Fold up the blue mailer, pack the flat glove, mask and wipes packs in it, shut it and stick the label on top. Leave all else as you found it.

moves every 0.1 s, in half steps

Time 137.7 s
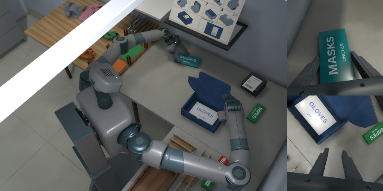C554 R594863461509596525599488509040e576802360 L549897616559576473459500409092e438827591

L479450461500512500500
L464444432500522500500
L452456410500528500500e445480519
L446472393500534500500e443488514
L441478387498534499500e445490513
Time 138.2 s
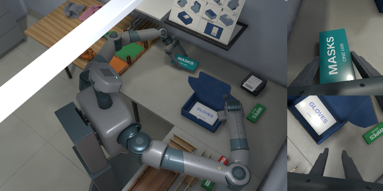C554 R594863461509596526599489509040e576802360 L542888603554577466446501416092e427822595

L442480385498534499500
L440478384498532499500
L441474382499528497500
L442472380499526497500e455490506
L443468377499522497500e459488505
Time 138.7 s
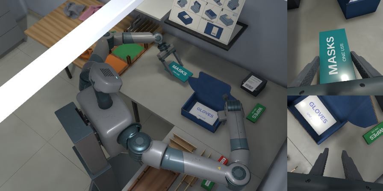C554 R594863461509596525599489509040e576802360 L529884578546576455428502430092e414821597

L446466376500518500500e464482505
L452464376500512500500e468484505
L461462375e481484503
L477462373499502497500e495488502
L494462373499498497500
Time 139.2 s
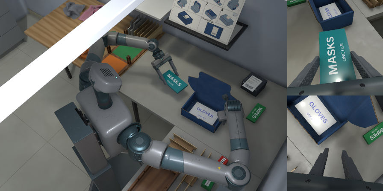C554 R594863461509596525599489509040e576802360 L520876551543576452423503436092e407817598

L516464373501492496500
L536466377501488498500
L554470384501486498500
L570476394501484498500
L577484403501486498500e618508480
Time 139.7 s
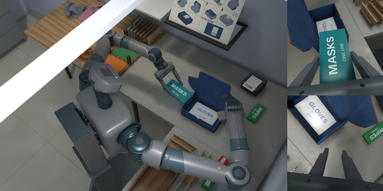C554 R594863461509596525599489509040e576802360 L527870526548576457429504430092e421816597

L583490410501486498500e623510471
L589496417501488498500e624516463
L594500421501488498500e623518456
L598506425503488499500
L604508427503490499500
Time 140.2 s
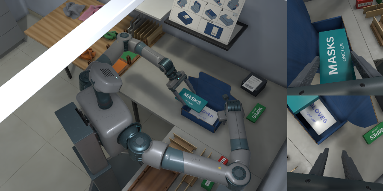C554 R594863461509596525599489509040e576802360 L547870507552577462436505424092e448819589

L609510431503492499500
L606512439501492498500
L574508458
L538502480
L508498497
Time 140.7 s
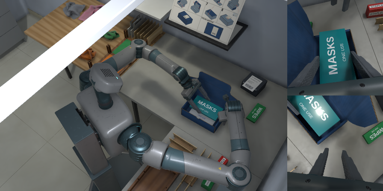C554 R594864461509596526599489509040e576802360 L566872495554577465440506421092e467822577

R495496502
L496498500501500498500
hold
hold
L500514504
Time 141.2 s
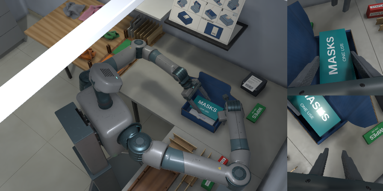C554 R594863461509596526599489509040e576802360 L567872495554576466440507421092e467823577

L503536510
L503572510e492538493
L502594507
L500590504
L499566502
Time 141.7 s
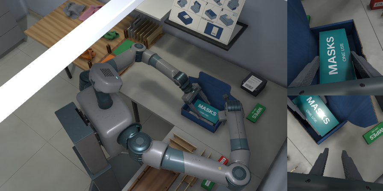C554 R594863461509596526599489509040e576802360 L568887497554577465440507421092e466830575

L497534501
L496514500500500500510
L497500501500500500506
L497498501
hold
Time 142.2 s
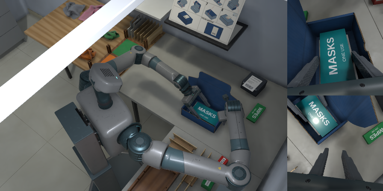C554 R594863461509596526599489509040e576802360 L568891497554577465440507421098e465833574

L497492501
L498462499
R503500503500502500507 L496428500
R529510514501512498500 L488408497499496502497
R562522529501526496507 L477410498500492504500
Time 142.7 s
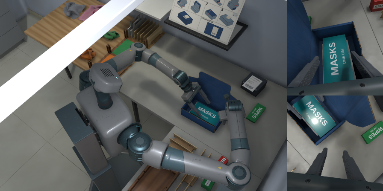C554 R597864462510596525599488505054e576802361 L567880497554577466441507420095e466828576

R591534542504536500500 L466428504503484508495
R605540550507540503508 L456448513504476512500e505458510
R612544555512540509500 L450464519505470515494e503464510
R612546559516538515508 L444474521504468517500e504466506
R611546563519536518500 L442480522505466519494
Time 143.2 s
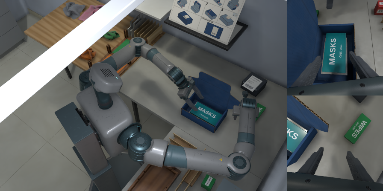C554 R620874473511595529597496476070e579808374 L557870500552583479457504410078e467820578

R607546566518536520507 L441484524505466519500
R600542569513538516500e505528612 L441486524506466517494
R589542569509538510506e503524619 L439486523506466517500
R575536571504540501500e499512618 L439484523508466518494
R564532566498540495504e491514615 L438484521508466518500
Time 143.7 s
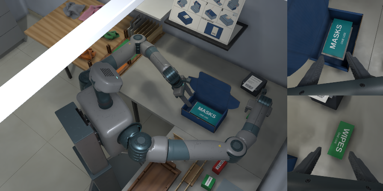C554 R641884488510594533587508451087e581814396 L545868505544590496481504402066e468814578

R553528562494540489500e488510611 L440486521508466518494
R545524556492536486500e486506606 L440486521508466518500
R528514539494526489500e487504577 L440486521505466519494
Re491502544 L438484521505466519500
L438484521505466519494
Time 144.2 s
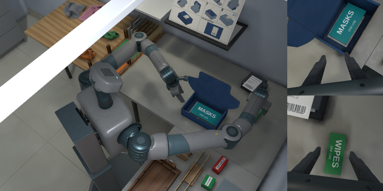C554 R648888497522594526575501434087e579814414 L532865510531595510506508401048e471809577

R498496499 L440486517506468517500
L456490513506476513494
hold
L492498503501496503497
R496498500
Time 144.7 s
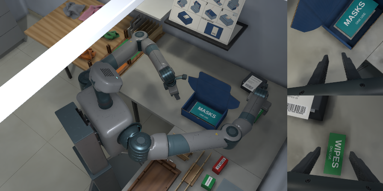C554 R649888497522594526575500434087e579814414 L526863512522596516518512402039e472806576

hold
hold
hold
R496496499
L496498500
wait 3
R498510495500500500496 L497500501
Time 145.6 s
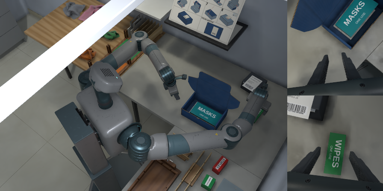C554 R648888496522594526575500434087e579814413 L526863512522596516518512402039e472806577

R498526493
R497544492500502500494
R497550497 L498498499
R496538499
hold
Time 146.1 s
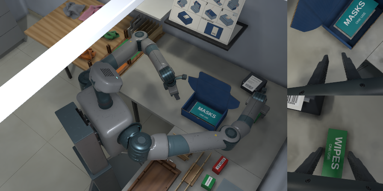C554 R648898495522594525575501433077e578819414 L526863512522596516518512402039e472806577

hold
R497496501501500498494
hold
R497498501500500500494
hold
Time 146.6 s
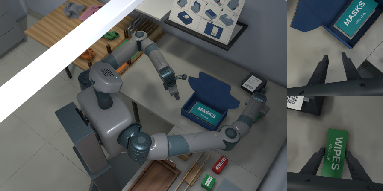C554 R649898496522594526575500433065e578820414 L526863512522596516518512402039e472806577

R496496500500500500494
R496496499
R496496499501500498494
hold
hold
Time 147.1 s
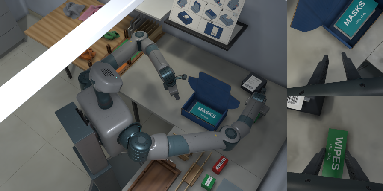C554 R648898496523594526575500433057e578820414 L526863512522596516518512402039e472806577

hold
R493472491500494500494
R488448480500486500500
R482436463500476500500
R475446449500468500500e512478432
R466462439500462500500e510482420
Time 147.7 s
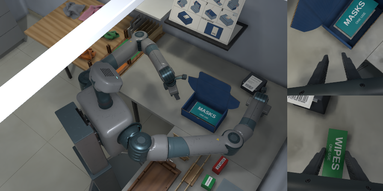C554 R646889491520594528582500443057e580816405 L526863512522596516518512402039e472806577

R459468434500458500500
R449470433500456500500
R442468434500456500500
R431466434500456500500
R425464434500456500500
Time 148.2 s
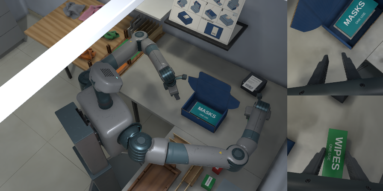C554 R635883477511594533596499472057e580813383 L526863512522596516518512402039e472806577

R416462435500456500500e488486411
R406462439500454500500e487482418
R397462451501454498500e486480426
R389462465501454498500
R388464490499454497500
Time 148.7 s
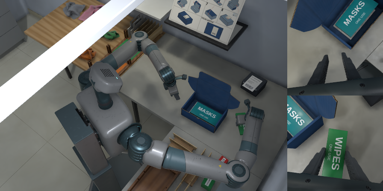C554 R616875465501593536600497505057e577809364 L526863512522596516518512402039e472806577

R387466514499454497500
R390474538499456497500
R394482555501456498500
R401490566501456498500
R406494570501454498500
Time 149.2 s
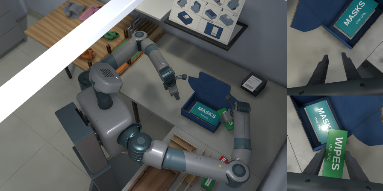C554 R593871472492594534592495538057e578809367 L526863512522596516518512402039e472806577

R410498570501454498500e516502575
R413500569501454498500
R417502568501456498500
R420506567501456498500
R423508564500456500500
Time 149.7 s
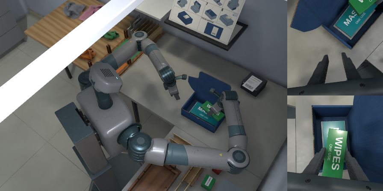C554 R575871488482594530574493567057e581810383 L526863512522596516518512402039e472806577

R430508558500460500500
R452504541500472500500
R475502520
hold
hold
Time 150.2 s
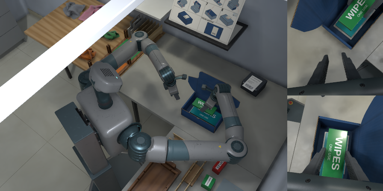C554 R566873496476594525560494580057e581812394 L526863513522596516518512402039e472806577

hold
hold
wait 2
R499498502
hold
hold
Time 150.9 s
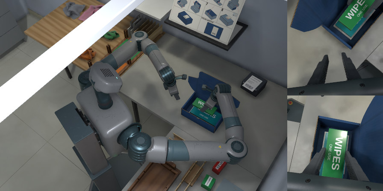C554 R566873496476594526560493579057e581812394 L526863512522596516518512402039e472806577

hold
hold
R501514503
R506534507
R505556509
R503566508e494532510
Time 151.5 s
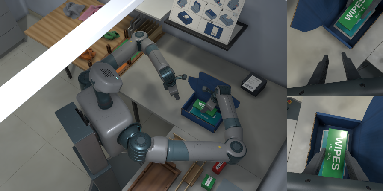C554 R567880497476594525560494579057e581815395 L526863512522596516518512402039e472806577

R500562504e494528509
R500550500
R498530499
R498512499501500498510
R498502499501500498506
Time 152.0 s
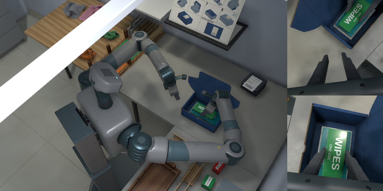C554 R568888497477594526560493579066e580819395 L526863512522596516518512402039e472806577

hold
R498498499500500500500
R498492499
R497462501
R499426497 L499498504500502500500
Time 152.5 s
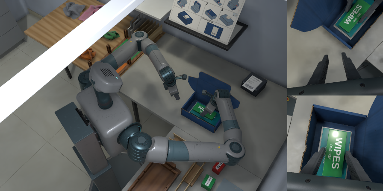C554 R568885497477594526560493579063e580819395 L526863512522596516518512402039e472806577

R507400483503500499500 L503490519499514497500
R516392465503502497496 L509482536500526496500
R533394455506502496500e505448448 L514474551498536493500
R547396452506504496500e503446448 L516472558501540492503
R559402454509502495500 L519470566503540493500
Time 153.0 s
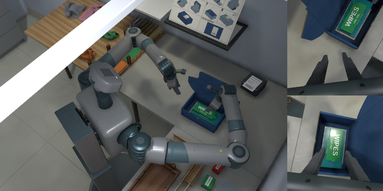C554 R574863490480593530561489578059e581808386 L529859521529595510497511401042e463804583

R566404459509502495496 L522468571505538493500
R570406465511502494500 L525464574505536493500
R576408472513502494497 L525464572505536493500
R586414484513500494500 L526464564506538491500
R596422497510498495496 L528468554506540491500
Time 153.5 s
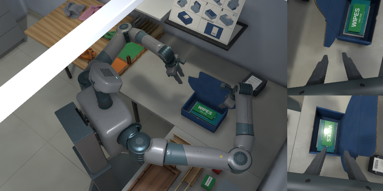C554 R591843483484591538561479576048e581800377 L535852536535594504470515406042e450801590

R605446511507498498500e508478540 L531470536503540493500
R609478519502496501497e509486564 L534472522500542494503
R599522515496496505500e507498574 L535474503498542493500
R582554504491496505500 L535478492497540492500
R548554498492498503500 L523484490498528495500
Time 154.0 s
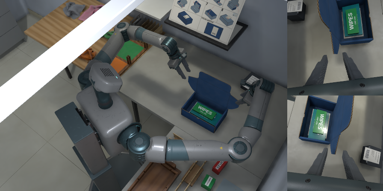C554 R613844485480591537560482578045e582798388 L543847539539592492443517419045e447800592

hold
hold
hold
R498498499 L496498499
hold
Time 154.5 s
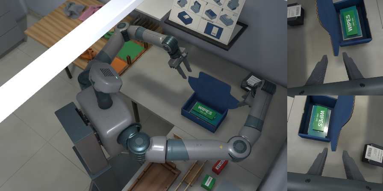C554 R614846485480591536560482578045e582799390 L543846539539591490441517421045e447800592

hold
hold
hold
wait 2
R486528508497500503500 L507528492497502501500
R476554512493502506495 L514556486494504504494
